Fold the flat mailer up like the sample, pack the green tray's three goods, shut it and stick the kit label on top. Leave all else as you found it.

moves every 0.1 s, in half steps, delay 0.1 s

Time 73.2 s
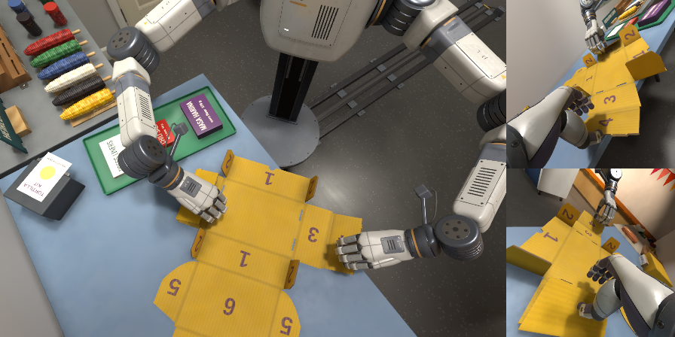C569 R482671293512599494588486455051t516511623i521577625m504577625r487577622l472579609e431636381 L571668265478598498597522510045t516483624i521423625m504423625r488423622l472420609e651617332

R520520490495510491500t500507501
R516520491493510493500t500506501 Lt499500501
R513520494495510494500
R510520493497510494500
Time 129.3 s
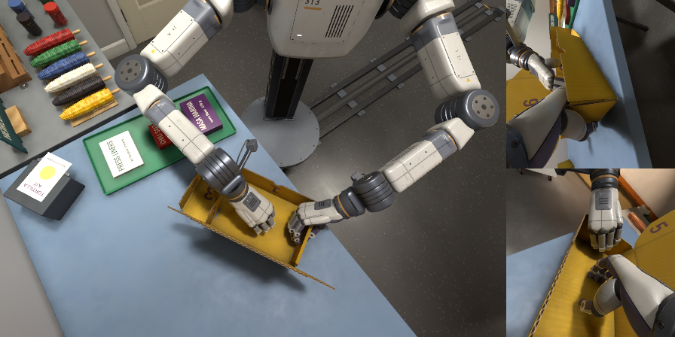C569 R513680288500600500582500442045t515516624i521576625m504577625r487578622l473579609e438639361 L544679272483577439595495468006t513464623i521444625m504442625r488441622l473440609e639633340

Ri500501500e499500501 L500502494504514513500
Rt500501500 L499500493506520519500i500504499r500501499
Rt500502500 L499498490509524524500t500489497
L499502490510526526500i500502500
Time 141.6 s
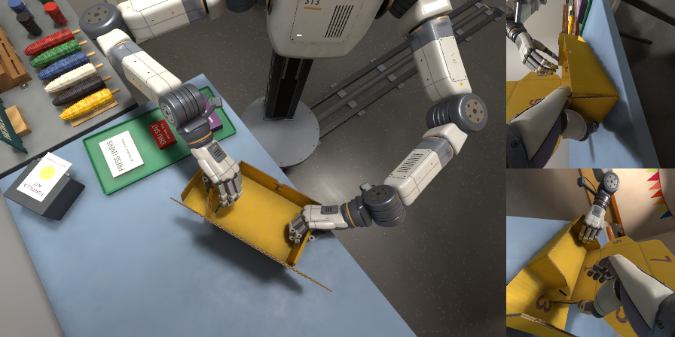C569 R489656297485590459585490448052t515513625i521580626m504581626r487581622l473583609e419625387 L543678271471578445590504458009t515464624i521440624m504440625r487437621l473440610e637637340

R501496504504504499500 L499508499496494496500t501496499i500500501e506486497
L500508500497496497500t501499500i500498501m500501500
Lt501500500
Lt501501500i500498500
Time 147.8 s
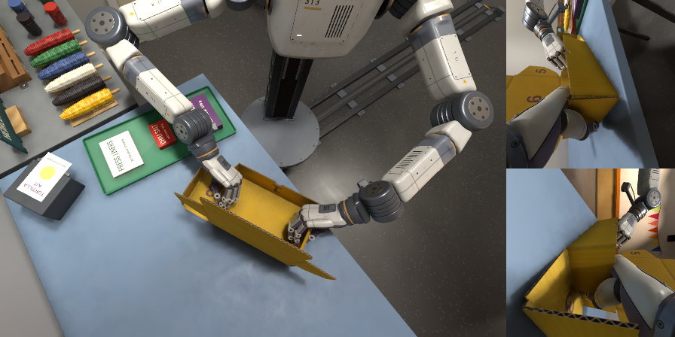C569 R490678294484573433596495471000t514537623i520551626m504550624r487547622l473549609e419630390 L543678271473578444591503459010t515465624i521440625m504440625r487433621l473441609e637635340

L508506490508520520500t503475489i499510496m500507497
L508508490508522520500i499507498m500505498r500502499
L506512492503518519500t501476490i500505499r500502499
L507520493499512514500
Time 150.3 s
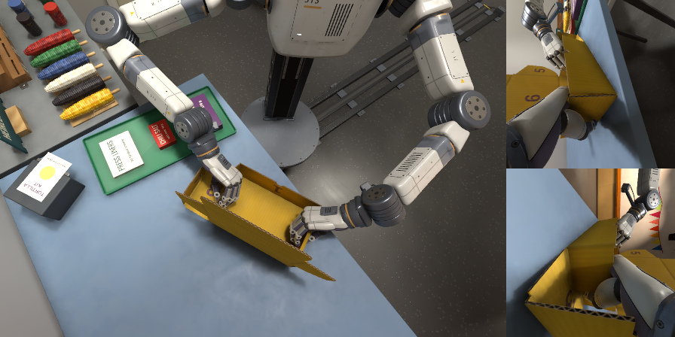C569 R490677295481573434595497469000t515535624i520550626m504550624r487548622l473549609e419631390 L544679270473579445590501457004t513460623i521442624m504440625r487437620l472439609e636635340

R506474489501504504500t500496500i499506501m500506500r500505500l500505500 L499522493
R506468492503506503500t500484500i499523500m500519501r500521500l499523500 L497520494494502503500
R500460497512512495500t500469499i500538497m500529501r499531500l499531500 L497518494496502501500
R493450501519516485500t500463500i501544498m500533502r499536500l500538498
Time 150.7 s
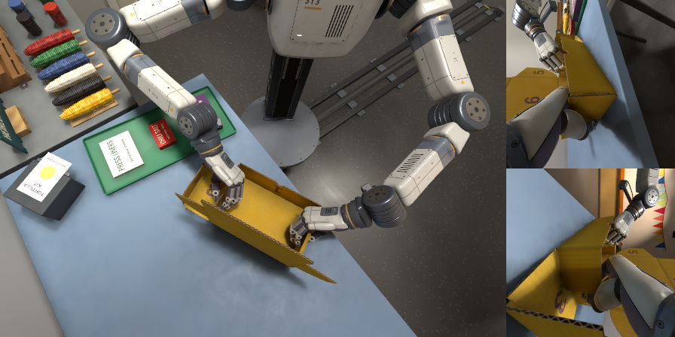C569 R490672294478574436594499466020t515526624i519561627m504562625r487560622l472563610e419630388 L544679270472579445590501456004t514460623i521442624m504441625r487437620l472440609e636636340

R490444504524518478500t500467498i502534499m500534501r501534499l499528496
R488444505525518477500t500484499m500523500r501525499l501518495
R488446505525518477500t500493499i501505500m500515499r501516499l500510495
R490454504525518477500t500499500i500502499
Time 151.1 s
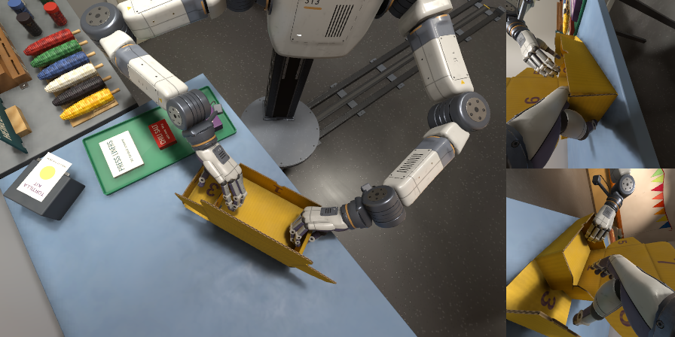C569 R488659297483587454587492452096t515490623i521602625m504601626r487602622l473598606e419625388 L544679270472579445590501456004t514460623i521442624m504441625r487437620l472440609e636635340

R488464505526516479500r500502500
R490476507528514480500
R490482509528514480500
R492484510529514479500
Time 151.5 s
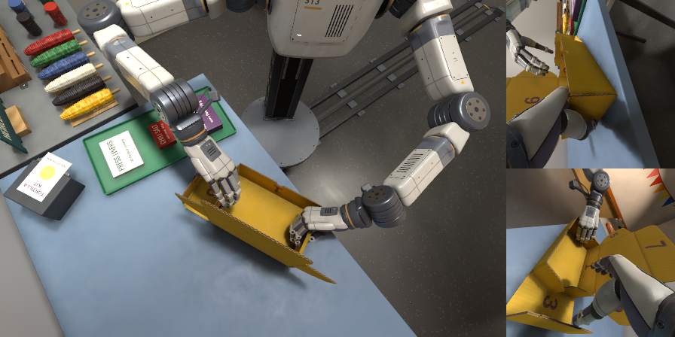C569 R487653300492596472580489441096t515490623i521604624m504603626r487604622l473599605e419623387 L544679270472579445590501456004t514460623i521442624m504441625r487437620l472440609e636635340

R490484509529512479500
R488488508528510480500
R480500513518502478500
R471512518507492475500
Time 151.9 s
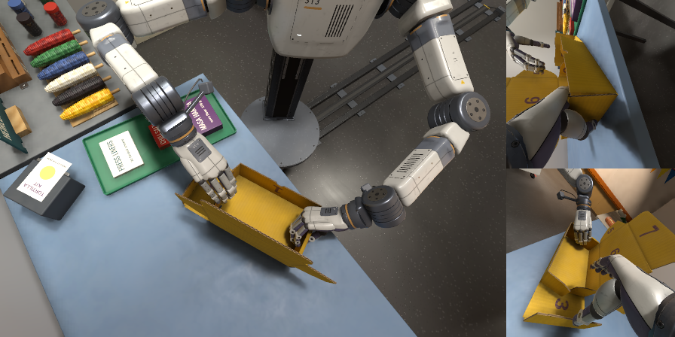C569 R485650303505599489575489435096t515490623i521604624m504603625r487604622l473600605e418622388 L544679270472579445590501456004t514460623i521442624m504441625r487437620l472440609e636635340

R465522521495484477500
R465524518490480480500
R475520512489484485500
R483516505492490491500
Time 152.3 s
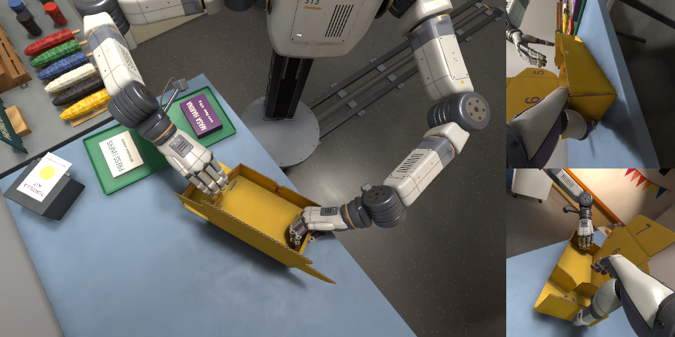C569 R479654307521597486579475445096t515490623i521604624m504604625r487604622l473600605e415620399 L544679270472579445590501456004t514460623i521442624m504441625r487437620l472440609e636636340

R493510501
hold
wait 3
R499504496
R499504493
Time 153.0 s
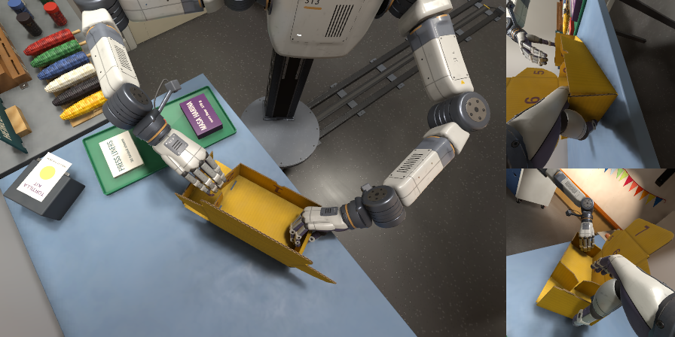C569 R478655308522596484580473447096t515490623i521604624m504604625r487604622l472600605e415620400 L544679270472579445590501456004t514460623i521442624m504441625r487437620l472440609e636635340

hold
hold
hold
R499524496501500499500
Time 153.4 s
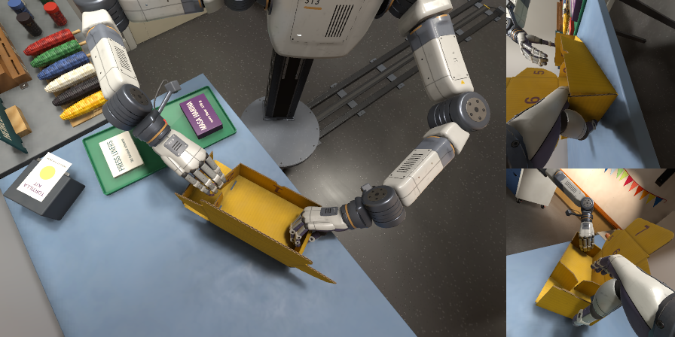C569 R478655308522596484580473447096t515490623i521604624m504604625r487604622l472600604e415620400 L544679270472579445590501456004t514460623i521442624m504441625r487437620l472440609e636635340

R497544494500500497500
R497558497499500493500
R497556497495500488500
R497544500488500481500
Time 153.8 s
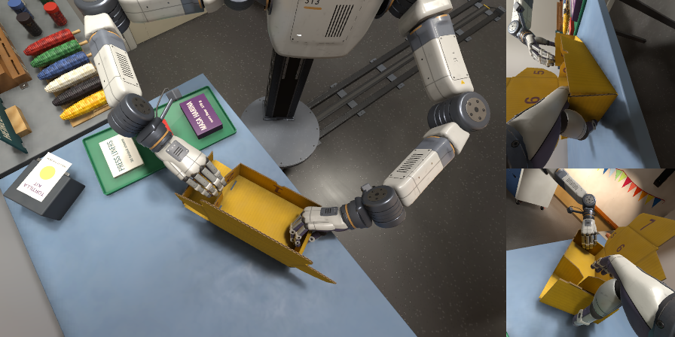C569 R478663308525595484579470447096t515490623i521604624m504604625r487604622l472601604e415621400 L544679270472579445590501456004t514460623i521442624m504441625r487437620l472440609e636635340

R497532500483500475500
R496524498479500471500
R496524498480500469500
R497524497481500474500
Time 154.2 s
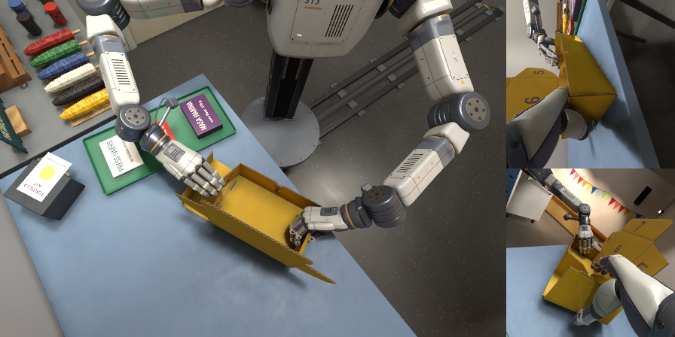C569 R478668308542587473572450452096t515490623i521604624m504604625r487604622l472601604e414622404 L544679270472579445590501456004t514460623i521442624m504441625r487437620l472440609e636636340

R502522496487500480500e504534507
R503520494489500483500e508556512
R507516493494500487500e509558513
R512510489496502493500e510546505
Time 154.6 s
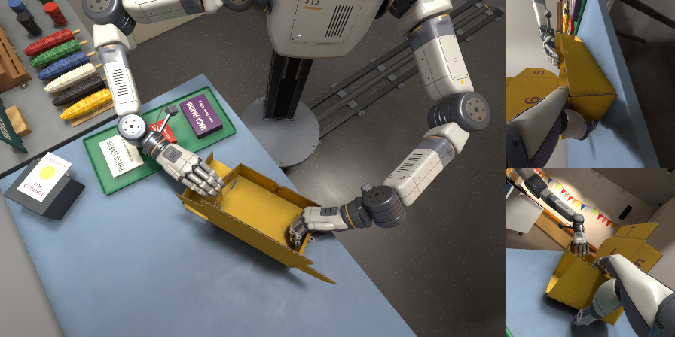C569 R479672307554577465564436457096t515490623i521604624m504604625r487604622l472601604e415631407 L544679270472579445590501456004t514460623i521442624m504441625r487437620l472440609e636636340

R518496487497500497500
R518486487
R515472489499500499500e502504496
R513462491499500496500e501506501
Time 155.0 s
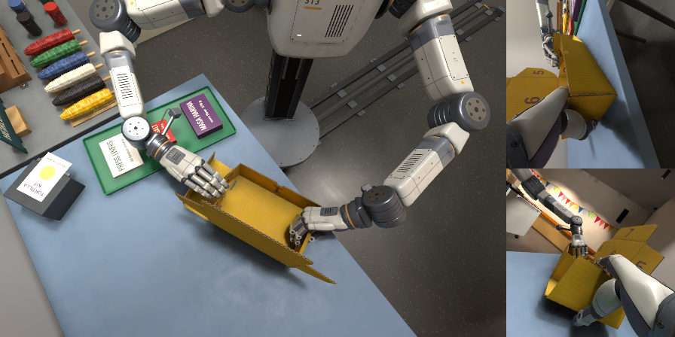C569 R482670306555575464563434458096t515489623i521604624m504604625r487604622l472601604e416634406 L544679270472579445590501456004t514460623i521442624m504441625r487437620l472440609e636636340

R516456488t501502501e503510497
R521456484e505512490
R528462480499500499500t502506502e506518486
R532468479497500497500t501505502i500498501m500498500r500498500l499500500e511526482
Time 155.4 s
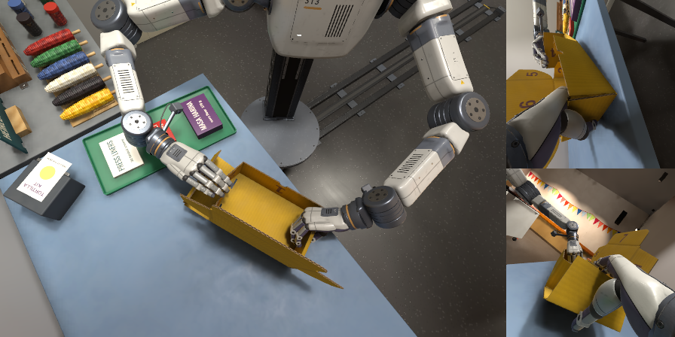C569 R485661304556574463562433459096t514483621i521604624m504604625r487604622l472601604e416635406 L545679270472578444590501456004t514461623i521442624m504442625r487437620l472441608e636636340

R536476478496500493500t501512504i500494502m500499500r500493500l500496502e514534479
R539486478495500491500t501516505i500493502m500498500r500493500
R542498478496500490500
R542504478496500490500
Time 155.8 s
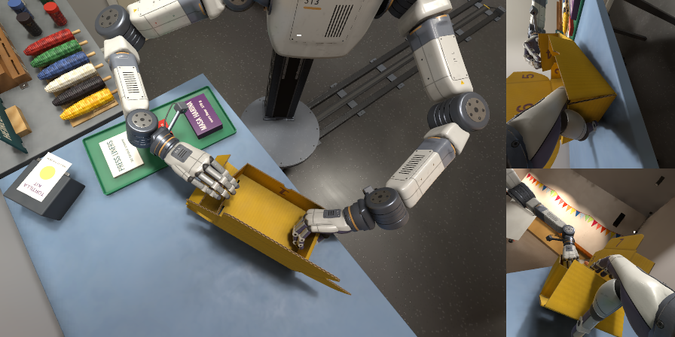C569 R490655300557572461560431460096t511477618i520597626m504602625r487597622l473596606e418640402 L547679268471577443590501456005t514464624i521444623m504444624r487437620l472441608e637637340

R542510481
R540514482t505518507
R536516486
R529516490497500494500
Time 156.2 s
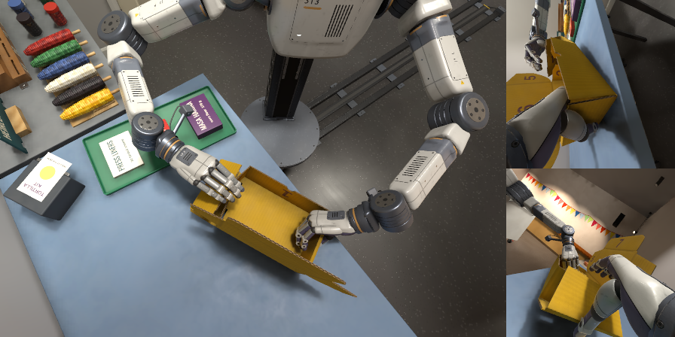C569 R493656299557572461560431460096t508474616i520597627m504602625r487597622l473596607e419641400 L548679268470578444589502455005t513467624i521446623m504446623r487437620l472441608e637637340

R524518491500500497500
R524516491503498497500
hold
R523510493499500493500
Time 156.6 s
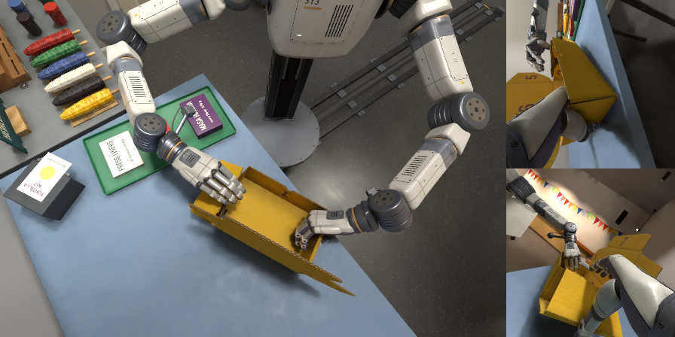C569 R493657299555575463563434458096t508471614i520597627m504602625r487597622l473596607e419640398 L547679268471578444590502456005t513467624i521447623m504446623r487437620l472441608e637637340

hold
hold
hold
hold
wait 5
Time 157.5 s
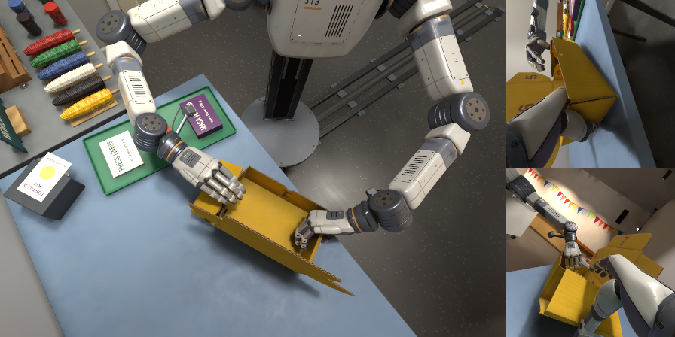C569 R493658299554576463563434458096t508471614i520597627m504602625r487597622l473596607e419640399 L547679268471578444590502456005t513467624i521447623m504446623r487437620l472441608e637637340

hold
hold
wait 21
R512510495
R503512500t507523510i500501500m500501500r500501500l500502499
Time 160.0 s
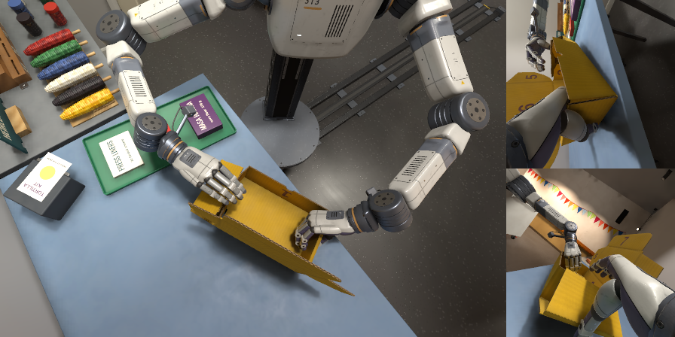C569 R493658299554576463563434458096t508471614i520597627m504602625r487597622l473596607e419640399 L547679268471578444590502456005t513467624i521447623m504446623r487437620l472441608e637637340

R488516508499500493500t507521510i500504499r500504500l500505498
R477520513499500496500t505517508i501506499m500502500r500507500l499506497
R471526516t504514506i501505499l499506497 L475516512497498497500
R470532514t503515506e503520527 L483516508496496493500
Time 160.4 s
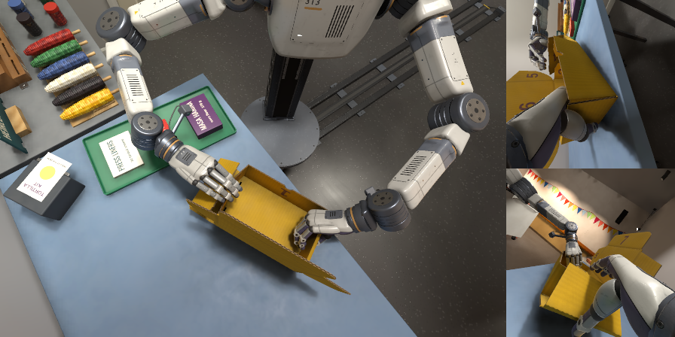C569 R489660302555575463562434458096t513479620i521601626m504603625r487602622l472601604e418639404 L546679269471578444590502456004t512465624i521446623m504446623r487437620l472441608e636636340

R475536512t502514505i500501500e510534523 L487516504495494491500
R483534508t502512504e513538518 L489516502495494491500
R488528505e509528510 L490516501496494493500m500504498
R493520501e505516506 L492516500496496493500t505477491i499508497m500505498
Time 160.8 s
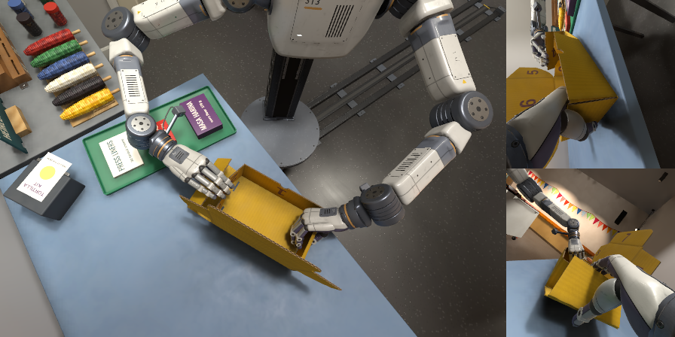C569 R485665304556574463562433459096t515491624i521603625m504603625r487604622l472603603e419644407 L545679269477578441591496459004t513463624i521445623m504444624r487437620l472441608e636634339

hold
Rt500503501
Rt500502501
Rt500501500
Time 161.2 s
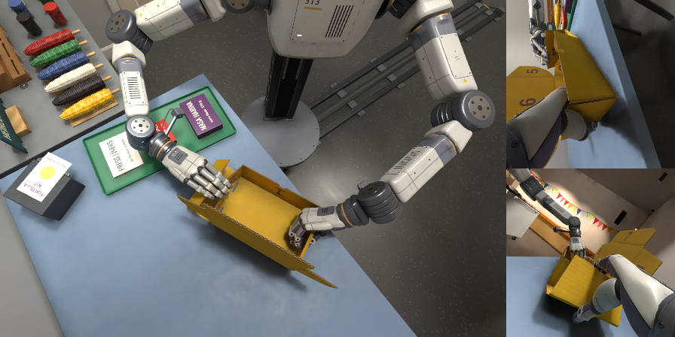C569 R484668304556574463561433459095t515493625i521603625m504603625r487604622l472603603e420646408 L545679269479577440591494460004t512463623i520444623m504443624r487437620l472441608e636633339

Rt501501500
R502500496t501500500
R505494490t500499500 L494514500499498499500
R510486488
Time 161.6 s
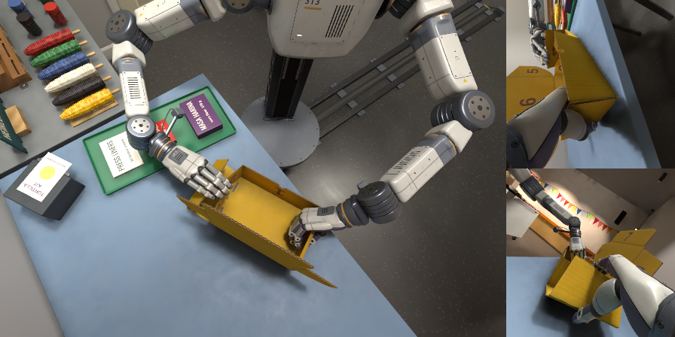C569 R485667304556574462561433459096t515490624i521603625m504603625r487604622l472603603e420646407 L545679269480578440592493460004t512463623i520444623m504443624r487437620l472441608e636633339

R516480485
R522474485 Lt505479492m500507498
R526470484500500497500t502508503
R531472483499500496500t503512504
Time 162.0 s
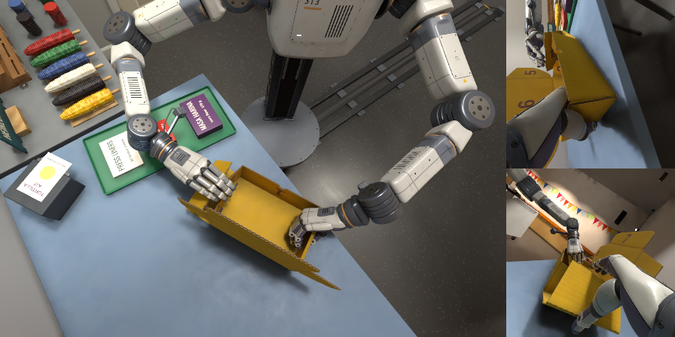C569 R487662302556574463562433459096t512479619i521603625m504603625r487604622l472603603e420645404 L545679268479577440591494460004t512463623i520444623m504444624r487437620l472441608e636633339

R532478482497500494500t505517506
R530486486497500494500t506523508 L489516502t505477490i500507497m501504498
R524494491t508526509
Rt510529510
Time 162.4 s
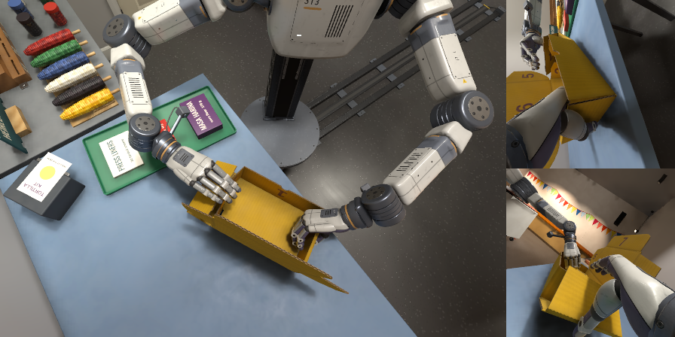C569 R490658300556574462562432459096t509476617i521603625m504603625r487604622l472603603e420645402 L546679268477577441591496459004t513463623i520444623m504444624r487437620l472441608e636634339

Rt511532510
Rt513536511
Rt513539512
Rt514540511
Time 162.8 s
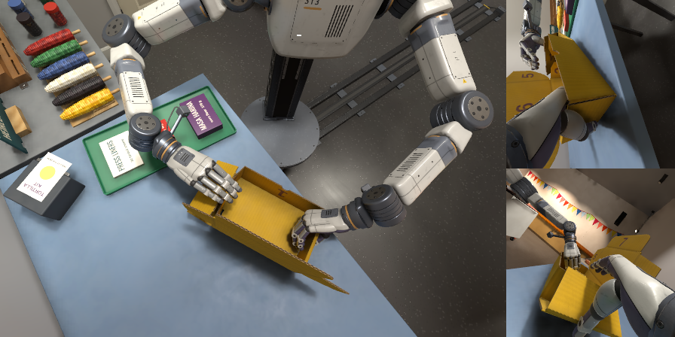C569 R490658300556574462562433459096t511475617i521603625m504603625r487604622l472603603e420644401 L546679268477577441591496459004t513463623i520444623m504444624r487437620l472441608e636634339

R514508498t513541511
R507512502t513542510
R495520507500502494500
R484526512502502496500
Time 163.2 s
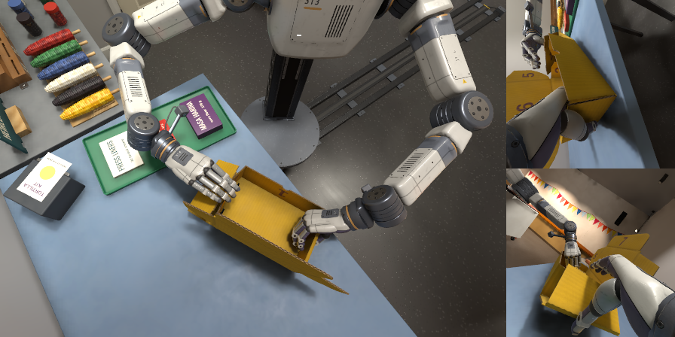C569 R489659300556574462562433459096t515483621i521603625m504603625r487604622l472603603e420644402 L546679268477577441591496459004t513463623i520444623m504444624r487437620l472441608e636634340

R477534516503500497500e497504524
R472534517501500499500e496498525
R471510516505502506500t504519502
R477476513511500515500t502511501
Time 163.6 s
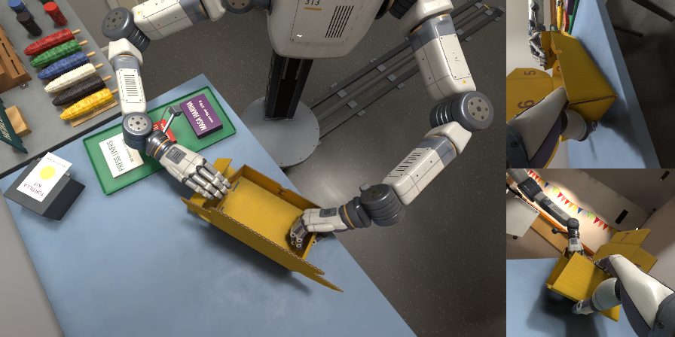C569 R482665304554576464563435458082t522507627i521605624m504603625r487604622l472603603e418642408 L544679269478578441591495459004t513462623i520443623m504443624r487437620l472441608e636634339

R500442503516500521500t500505501
R529428493519500524500t498500500e492454464
R557438483517500522500t498496500 Lt505480492i500511497m500507498
R573462477513500518500t500497499
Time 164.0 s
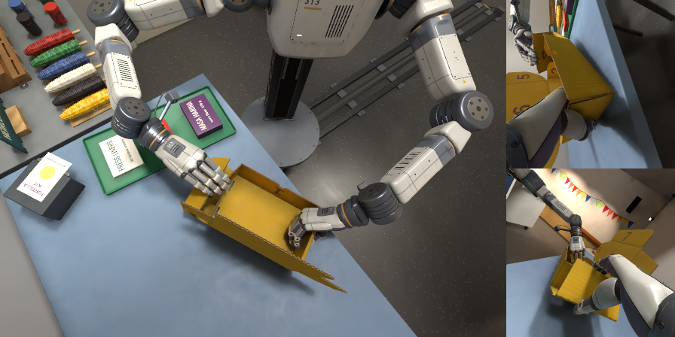C569 R485653304541587473572451452090t515498626i521604625m504603625r487604622l472603603e416633401 L544679269477577441591496459005t513460622i520440624m504441624r487437620l472441608e636634339

R578496475508502512500t503501500
R573524479505502506500t505509503 Lt503482493i500512497
R556546484t508520507
R533558486t506515504 Lt504479491i500510496
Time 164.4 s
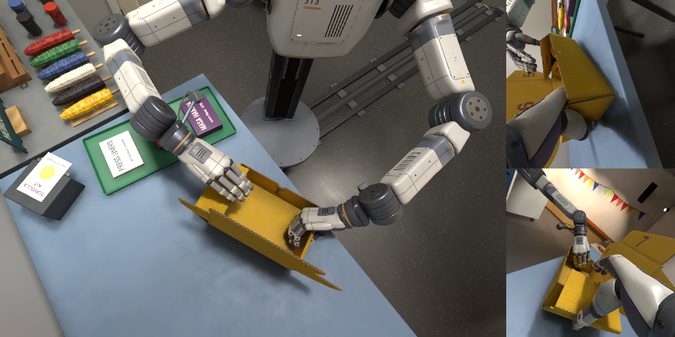C569 R498656301535591477575458450096t516492624i521604625m504603625r487604622l472603603e421639391 L544679269478577441591495459004t513462623i521443624m504442624r487437620l472441608e635634339

R525552483
R535538476497500494500t501505501
R547516471493500490500t500501500
R554504473491500487500t499503501
